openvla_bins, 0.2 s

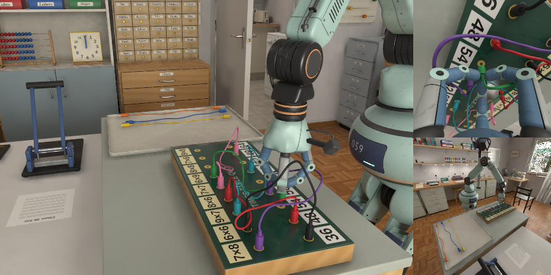R 152 100 701, -1 93 36, -97 9 -24, 8, tips 0 -13 132, 12 7 132, -9 5 131. Base. Camera 436, 0 -93 -37

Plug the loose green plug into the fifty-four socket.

128 129 129 128 128 128 0 128 128 128 128 128 128 128 128 128 128 128 128
